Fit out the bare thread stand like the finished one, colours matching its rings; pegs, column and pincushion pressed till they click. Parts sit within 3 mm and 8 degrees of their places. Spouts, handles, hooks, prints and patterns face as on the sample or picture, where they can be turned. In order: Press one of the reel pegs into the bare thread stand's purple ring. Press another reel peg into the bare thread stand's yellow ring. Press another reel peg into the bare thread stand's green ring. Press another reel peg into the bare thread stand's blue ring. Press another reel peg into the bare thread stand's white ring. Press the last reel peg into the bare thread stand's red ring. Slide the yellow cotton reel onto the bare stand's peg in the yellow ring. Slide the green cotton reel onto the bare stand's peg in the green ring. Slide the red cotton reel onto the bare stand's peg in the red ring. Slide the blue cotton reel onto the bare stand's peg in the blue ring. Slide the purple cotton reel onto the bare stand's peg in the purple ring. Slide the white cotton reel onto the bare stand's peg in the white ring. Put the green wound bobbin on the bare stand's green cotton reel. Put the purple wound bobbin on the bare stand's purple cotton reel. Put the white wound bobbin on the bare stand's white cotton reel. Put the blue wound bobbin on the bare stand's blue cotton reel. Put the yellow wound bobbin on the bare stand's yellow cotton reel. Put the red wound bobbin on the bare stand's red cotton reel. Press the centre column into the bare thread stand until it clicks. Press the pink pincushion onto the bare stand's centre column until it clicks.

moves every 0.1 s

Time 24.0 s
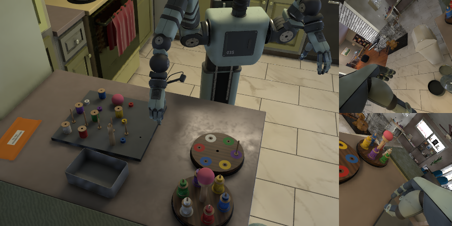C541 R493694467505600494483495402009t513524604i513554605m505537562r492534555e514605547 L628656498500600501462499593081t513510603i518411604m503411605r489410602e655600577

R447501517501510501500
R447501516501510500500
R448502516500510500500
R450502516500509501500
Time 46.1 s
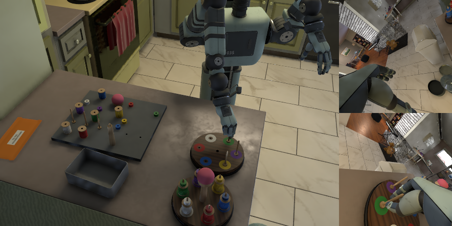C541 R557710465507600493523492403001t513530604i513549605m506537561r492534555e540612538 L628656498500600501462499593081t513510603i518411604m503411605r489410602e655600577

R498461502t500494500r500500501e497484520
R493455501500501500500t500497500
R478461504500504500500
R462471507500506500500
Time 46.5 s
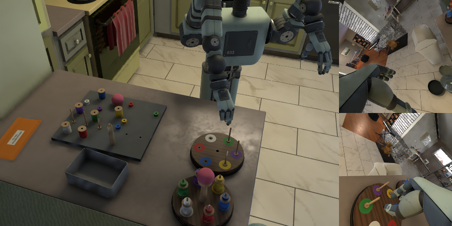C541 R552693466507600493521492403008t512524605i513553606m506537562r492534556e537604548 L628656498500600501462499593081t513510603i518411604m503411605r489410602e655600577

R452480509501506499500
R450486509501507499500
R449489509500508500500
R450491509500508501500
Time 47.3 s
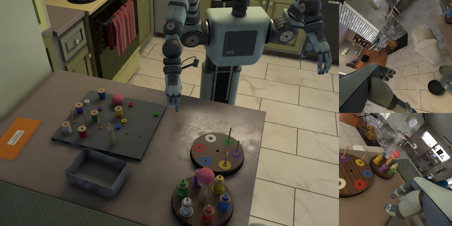C541 R505683473506600493494493400008t512524605i513554606m506537562r492534556e516599559 L628656498500600501462499593081t513510603i518411604m503411605r489410602e655600577

R449498509501510500500e489502500
R450498509501510501500e500503492
R450499510500510501500e504505486
R450500510500510500500e503507482
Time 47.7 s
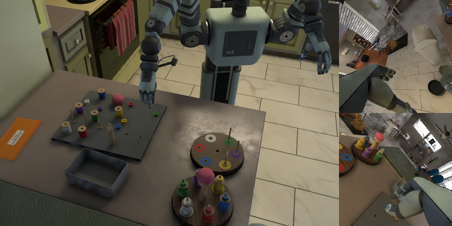C541 R485683476505600493480494402008t512524605i513554606m506537562r492534556e514600557 L628656498500600501462499593081t513510603i518411604m503411605r489410602e655600577

R450501510500509500500e494508483
R449503509500509501500
R449505510500509500500
R449506511501509500500
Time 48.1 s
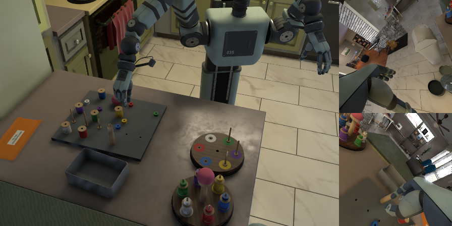C541 R459685481504600493465495406008t512524605i513554606m506537562r492534556e507603552 L628656498500600501462499593081t513510603i518411604m503411605r489410602e655600577

R451508510501508500500
R455510508500508501500
R461512508500507501500
R467512507500505500500
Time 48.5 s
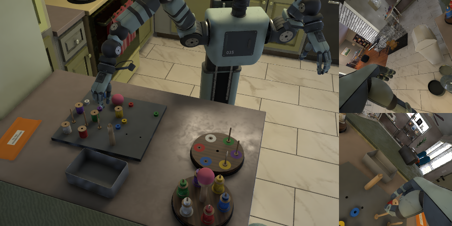C541 R442689483503600493456495410008t512524605i513554606m506537562r492534556e495609551 L627656498500600501462499593081t513510603i518411604m503411605r489410602e655600577

R474514506500504500500
R481515505500503501500
R488514503500502501500
R495513502500502500500
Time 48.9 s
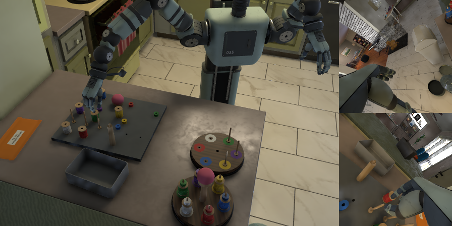C541 R432697485503600493451495413008t512524605i513554606m506537562r492534556e488614549 L627656498500600501462499593081t513510603i518411604m503411605r489410602e655600577

R499507501
hold
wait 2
R501499501
R502499501
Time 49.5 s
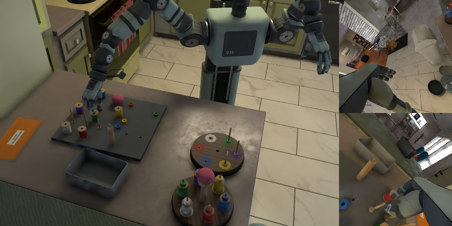C541 R431698485503600493451495413008t512524605i513554606m506537562r492534556e487615548 L628656498500600501462499593081t513510603i518411604m503411605r489410602e655600577

hold
hold
hold
R502510501
R502522501
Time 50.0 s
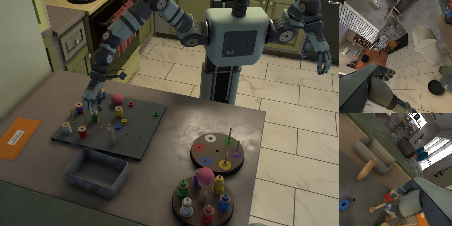C541 R432700485503600493451495413008t512524605i513554606m506537562r492534556e487616547 L628656498500600501462499593081t513510603i518411604m503411605r489410602e655600577

R501530501
R501533501
R501528501
R501521502t500502500i500499500
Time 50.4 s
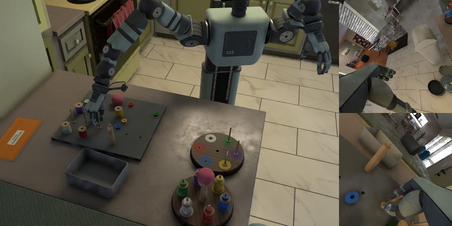C541 R432714485503600493451496413008t512524605i513554606m506537562r492534556e483622543 L627656498500600501462499593081t513510603i518411604m503411605r489410602e655600577

R501512501
R501506501
hold
hold
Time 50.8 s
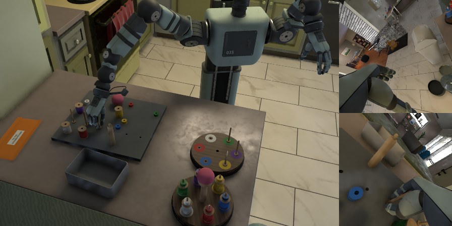C541 R432718485503600493451495413006t513526605i513553606m506537562r492534556e481624542 L628656498500600501462499593081t513510603i518411604m503411605r489410602e655600577

Rt500502500i500497500
Rt500505500i501493500
Rt500505500
Rt500505500i501493499
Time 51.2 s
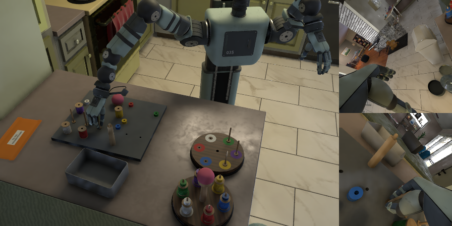C541 R432718485503600493451495413000t513530605i513548606m506537562r492534556e481624542 L627656498500600501462499593081t513510603i518411604m503411605r489410602e655600577

Rt500505500i501494499
Rt500502499i500497499
R501498501m500500499r500500499
R501492501r500500498
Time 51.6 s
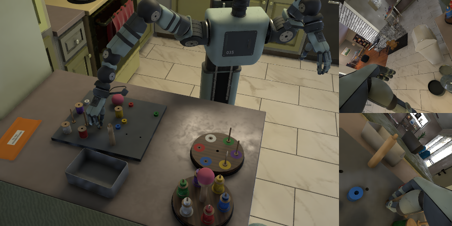C541 R432718485503600493451495413000t512530605i514546606m506537562r492534555e481624542 L628656498500600501462499593081t513510603i518411604m503411605r489410602e655600577

R503484501m500500498
R511476497500499500500
R521472492500497500500
R534477486500495500500
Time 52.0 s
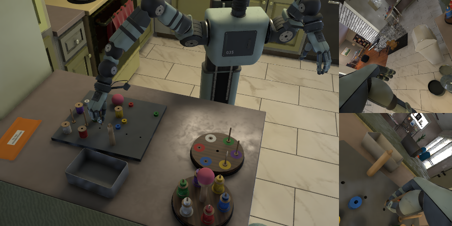C541 R436709483503600493452496412000t512530604i514546606m506537560r492534554e487618544 L627656498500600501462499593081t513510603i518411604m503411605r489410602e655600577

R544484481500494500500
R549489479500493500500
R550492479500492500500
R549494479500491500500
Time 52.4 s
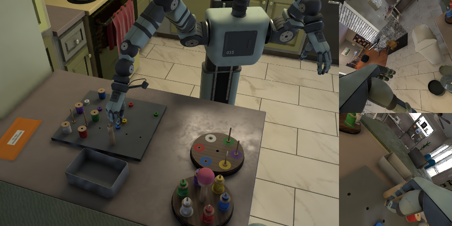C541 R457704474504600494462496407000t512530604i514546606m506537560r492534554e499613541 L628656498500600501462499593081t513510603i518411604m503411605r489410602e655600577

R549495480500490500500
R550496479499490500500
R549497479499491499500
R549498479500490499500
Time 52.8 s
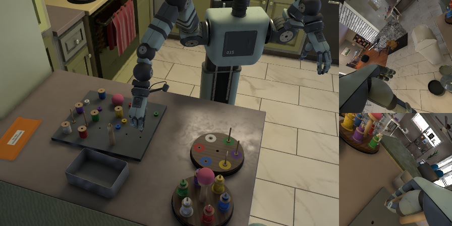C541 R479702464505600494476495403000t512530604i514546606m506537560r492534554e509612538 L628656498500600501462499593081t513510603i518411604m503411605r489410602e655600577

R550498479500490500500
R550499479500490500500
R550500479500490500500
R550500479500491500500
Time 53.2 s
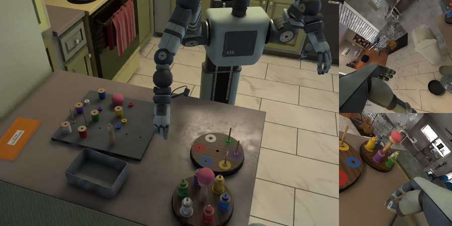C541 R501702454505600495492496400000t512530604i514546606m506537560r492534554e518613534 L628656498500600501462499593081t513510603i518411604m503411605r489410602e655600577

R548501480500492500500
R547503481499492500500
R544504482499493500500
R538505484500494500500
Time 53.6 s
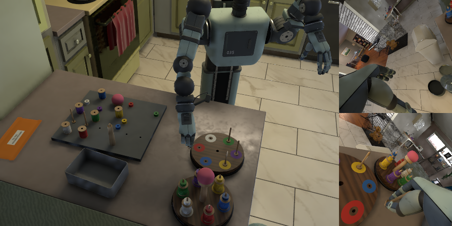C541 R521704446505600496503495400000t512530604i514546606m506537560r492534554e527617530 L628656498500600501462499593081t513510603i518411604m503411605r489410602e655600577

R531505487500496499500e515513489
R522506491500497499500
R516507494499498500500
R509508497499499500500
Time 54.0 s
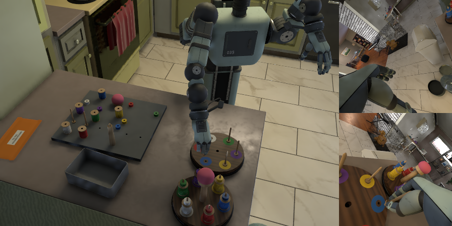C541 R532706441506600496508496400000t512530604i514546606m506537560r492534554e532622526 L628656498500600501462499593081t513510603i518411604m503411605r489410602e655600577

R504509499500499500500
R501506501
hold
hold
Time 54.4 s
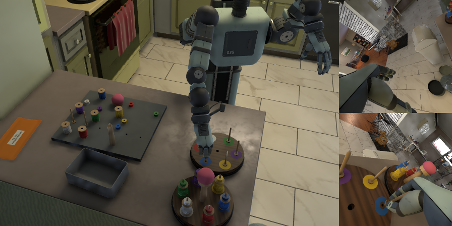C541 R533710440506600496509496401000t512530604i514546606m506537560r492534554e533623525 L628656498500600501462499593081t513510603i518411604m503411605r489410602e655600577

Rt501503499
hold
hold
R499499501
